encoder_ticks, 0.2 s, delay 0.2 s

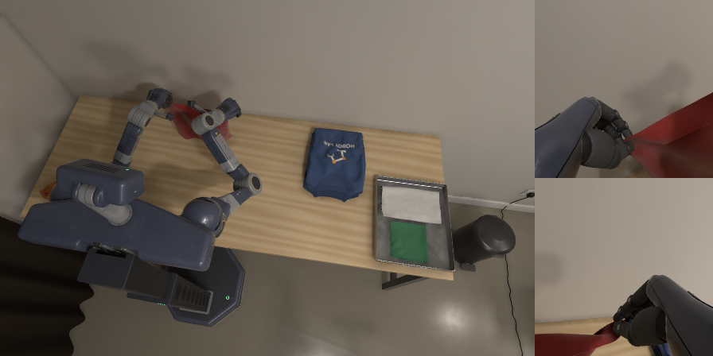R joints 17 55 -45 95 -5 -96 63, 625 -160 348, 41 2 -91, 77 -54 34, 0, tips 15 39 125, 21 51 126, 3 48 126, -13 47 121, -28 49 109. L joints 13 49 -34 98 3 -81 24, 628 117 347, 41 2 -91, -91 4 -41, 0, tips 16 -43 124, 21 -58 124, 4 -51 126, -13 -50 122, -28 -51 109. Torso joints 680. Base. Camera -178 -463 1460, 42 8 -91, 16 -99 -1
2240,2676,1533,3131,1989,956,2770,0,15,39,125,21,51,126,3,48,126,-13,47,121,-28,49,109,2191,2600,1663,3159,2083,1121,2323,0,16,-43,124,21,-58,124,4,-51,126,-13,-50,122,-28,-51,109,680,0,0,2048

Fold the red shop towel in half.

2205,2706,1547,3019,1990,1025,2782,0,16,54,120,20,43,122,4,43,124,-13,47,121,-28,49,109,2184,2633,1679,3054,2099,1194,2308,0,16,-52,120,21,-56,123,4,-47,124,-13,-50,122,-28,-52,109,680,0,0,2048
